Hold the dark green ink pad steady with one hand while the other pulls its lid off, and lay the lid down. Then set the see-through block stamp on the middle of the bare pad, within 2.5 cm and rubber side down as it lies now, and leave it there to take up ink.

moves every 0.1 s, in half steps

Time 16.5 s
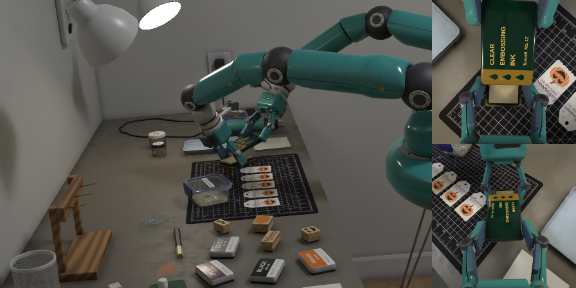C517 R518642748446569452433499574062e610571754 L500655734538587532565500424062e533581676

R575498506502458496500
R571502482502442496500 L500500500
R566506468500434498500 L500494498
R555516467498440500500 L500486496500494500500
R544524472498454500500 L497480490500488500500
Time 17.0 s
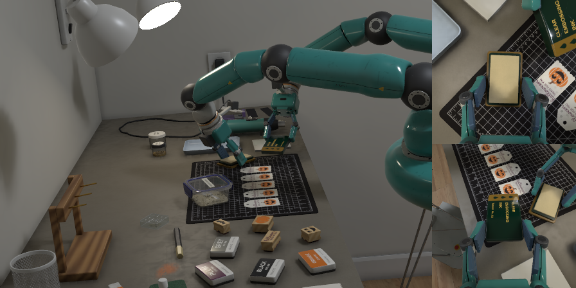C517 R535645743476570432406500533062e611575757 L500654734537587533567500425062e533579675

R527536482498474500500 L490478481498476502500
R509542491498490500500 L485484471498464502500
R504536498500496500500 L479490464498452502500
R502524500 L476496458498446502500
R500514500 L474496456500442502500
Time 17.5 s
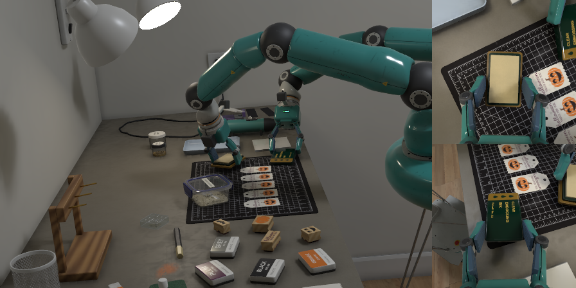C517 R537654741482569429403500525062e608585756 L494652725520588543590500457062e533565665

R500512498 L474498458502444500500
L479500464504454500500
R500504498504502500519 L484504473504466500500
L491508485502480500500
L495512492500490500500
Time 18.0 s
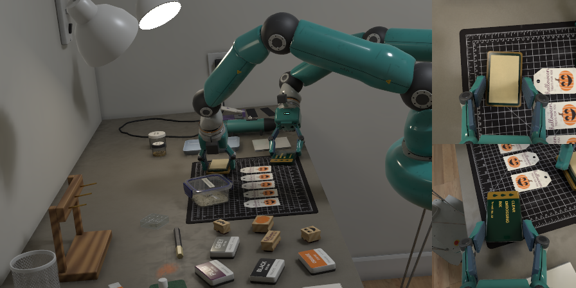C517 R537655741482569430403500525067e608586756 L490653718505587550599500489062e533559656

L500510496
L500506500500500500519
hold
L502498500
hold
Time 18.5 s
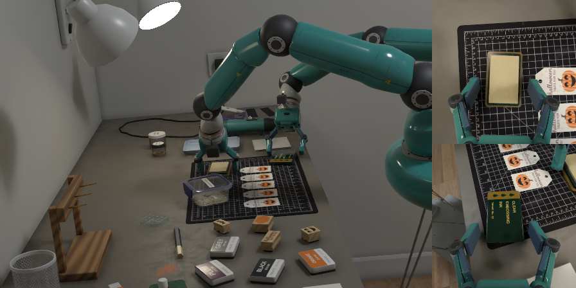C517 R537655741482570430403500525081e608585756 L489655718505587550599500490081e533560656

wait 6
R502496498
hold
hold
hold
R502490504 L500488496
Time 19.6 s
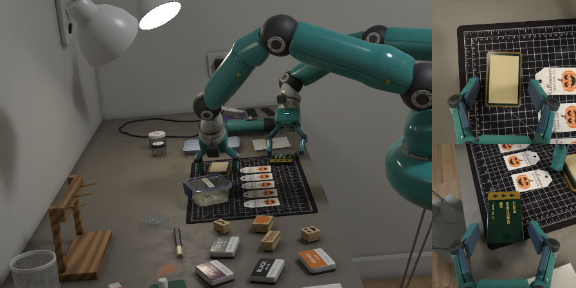C517 R537655741482570431403500525081e608585756 L489655718505587550599500490082e533560656

R503480508 L499476492
R505466514 L498458482500498500500
R508454517 L495444470500494500494
R508440525 L490436453498486500500
R509432531 L487434437496480498490
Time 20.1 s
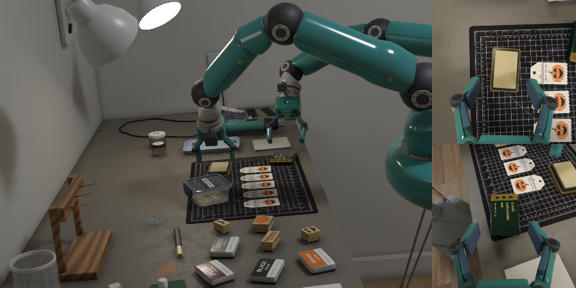C517 R538645745482570431403500525081e610579758 L488644712502587549600500495075e536551651

R511428537 L479438416496472498500
R511430537 L473448400494466499500
R509444529 L468464388494462499500
R506464518 L466480383496462500500
R503482508 L465492379498462500500
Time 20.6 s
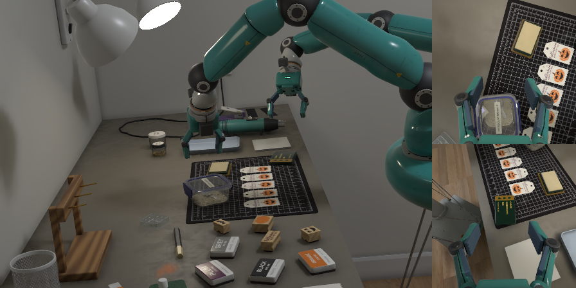C517 R540631753482570431403500525081e613575760 L481633688490589545597500522071e542541637

L465496379498462500500
L467498376498462500500
L465498377500462502500
L465498377500462504500
L466500381502462504500
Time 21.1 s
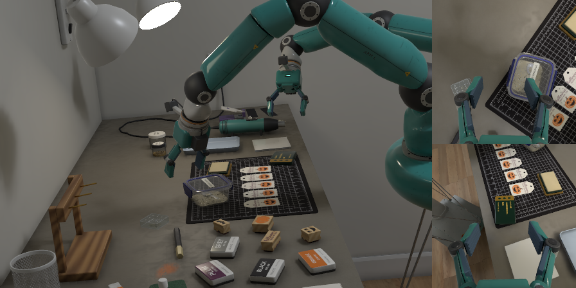C517 R540630754482570431403500525081e613575760 L470633652473589538582501558071e545540624

L469502392502462504500
L468510408502464504500
L468524436504466504500
L471534464504470504500
L479534486502478504500
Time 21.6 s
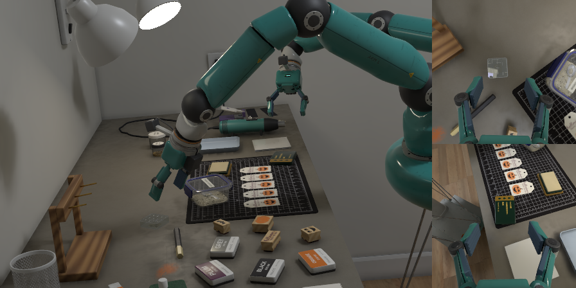C517 R540630754482570431403500525081e613575760 L461638632459586530559500581071e543545617

L488524501502486504500
R502496500 L494512505502492502500
hold
hold
hold
hold
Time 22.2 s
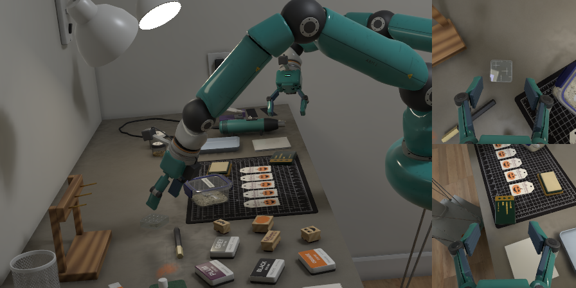C517 R541630754482570431403500525081e613575760 L459642632456585528553499585071e541547618

L496506500498500500500
L490518505
L485532507
L481538510500498500500
L485538509
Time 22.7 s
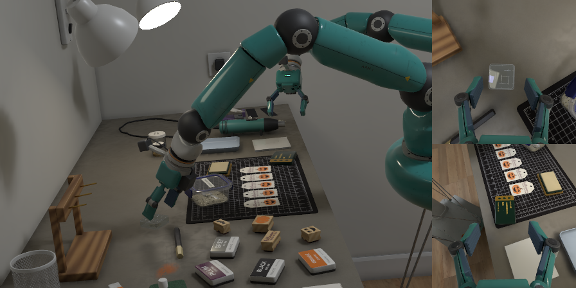C517 R540630754482570431403500525081e613575760 L455649634456586527553500585071e538553619

L489532507
L492520503
L498508500
L500500498
hold
hold
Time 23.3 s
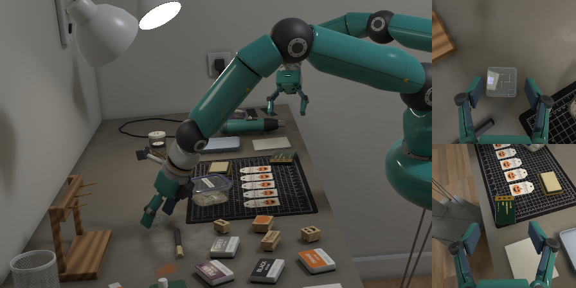C517 R541630754482570431403500525081e613575760 L454654635456586527553500585071e535557619

L502498500500500500473
hold
hold
hold
hold
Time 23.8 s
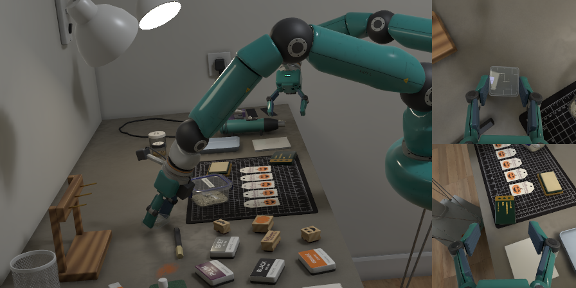C517 R541630754482570431403500525081e613575760 L454654635456586527553500585049e535557619

hold
hold
hold
L500488500
L502474500500502500500
L505448508498506500500
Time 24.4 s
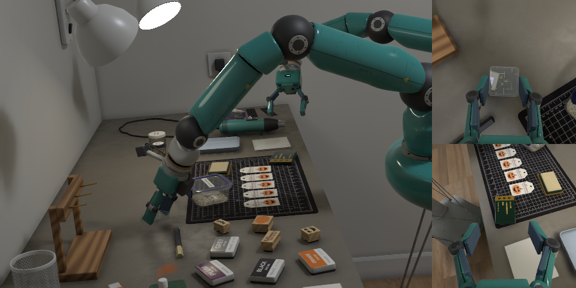C517 R540630754482570431403500525081e613575760 L454650635457586527553500585049e536556619

L510428519498512500500
L517416539498520498500
L523418558496528496500
L533440579495534494500
L541464597495536494500
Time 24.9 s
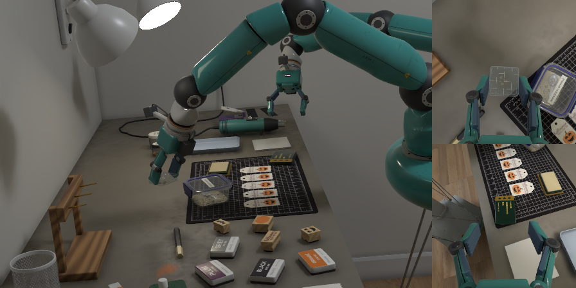C517 R541630754482570431403500525081e613575760 L461632650466588533572502570049e542544624

L544484609498536496500
L546492614500536496500
L546498612500536498500
L544498609500534498500
L546496610502536498500
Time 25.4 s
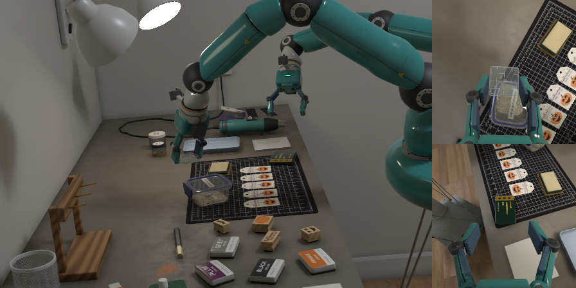C517 R541630754482570431403500525081e613575760 L473631680480589540590501543049e542541634

L546496614502536498500
L546496616504536500500
L546500614506536499500
L543510603506538501500
L538524589506536501500
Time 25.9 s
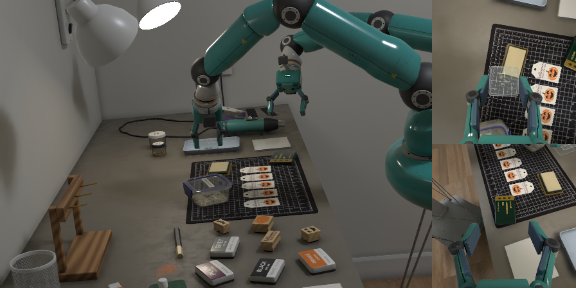C517 R541630754482570431403500525081e613575760 L485633709496588547600500510049e541543647

L528540568506534501500
L520550548506530501500
L513542529506522501500
L507526515504514500500
L505510506502506500500
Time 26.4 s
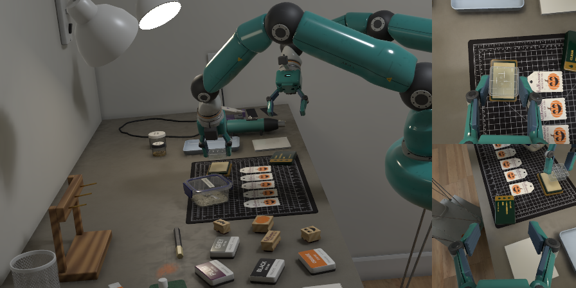C517 R540630754482570431403500525081e613575760 L490644719506586551599500488049e536553655

hold
hold
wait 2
L502500500
L504508500502500500500
L504516498
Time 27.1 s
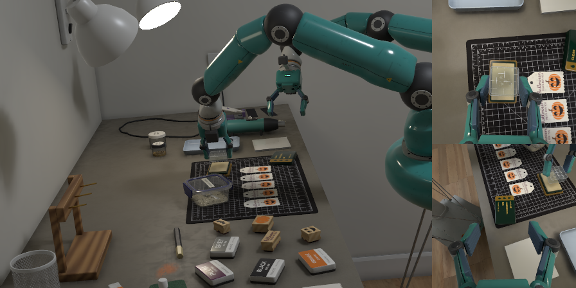C517 R541630754482570431403500525081e613575760 L490645719506585552599500488049e535554655

L504520498
L502518498
L502514500
L500506500
L500502498500500500525
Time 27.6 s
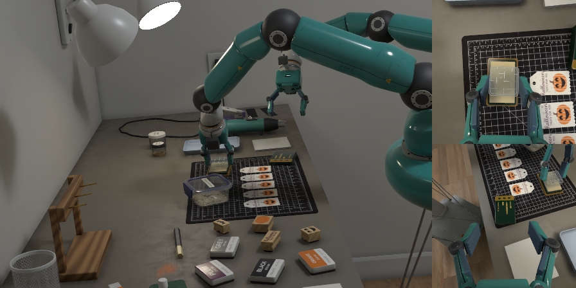C517 R540630754482570431403500525081e613575760 L490650719506585552599500488049e534556656

hold
hold
hold
L502496500
hold
hold
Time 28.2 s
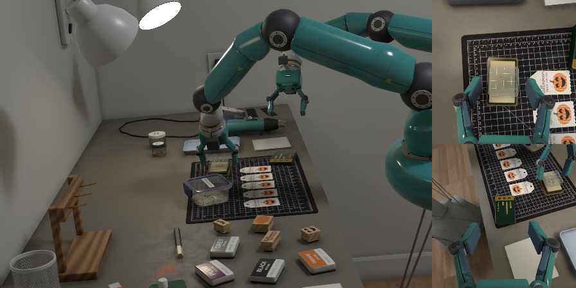C517 R541630754482570431403500525081e613575760 L490650719506585552599500488074e534557656

hold
L500490496
L499480492
L501464486
L500450478
L499430464
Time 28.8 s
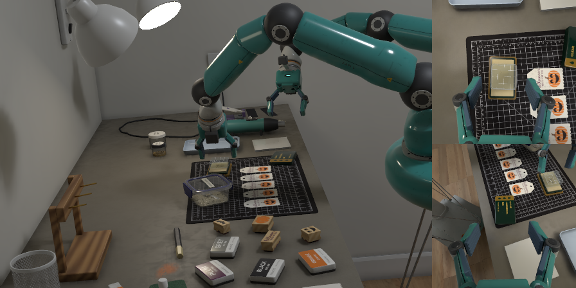C517 R540630754482570430403500525081e613575760 L490643716506585552599500489074e536552653

L496416452
L496414450
L498426454
L499446464
L498466476
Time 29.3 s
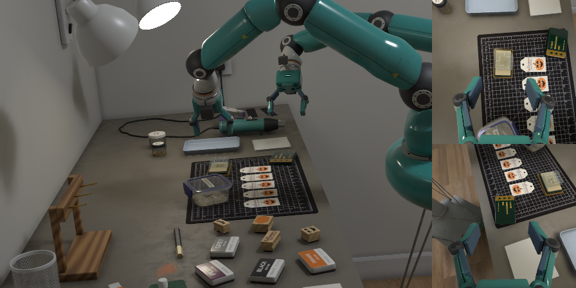C517 R541630754482570430403500525081e613575760 L489624705506585552599500489074e542541644

L499482490
hold
hold
hold
hold
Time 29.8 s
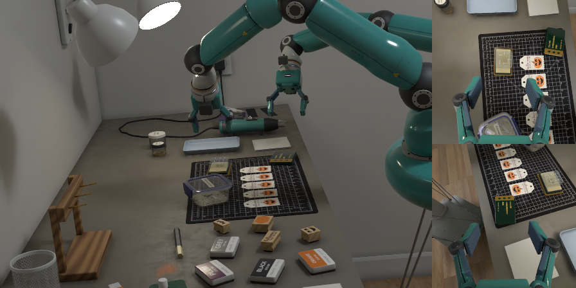C517 R541630754482570431403500525081e613575760 L488622704506585552599500488074e543541644

hold
hold
hold
hold
hold
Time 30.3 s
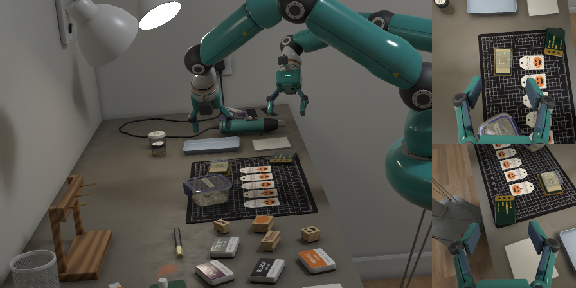C517 R541630754482570431403500525081e613575760 L488622704506585552599500488074e543541644

done
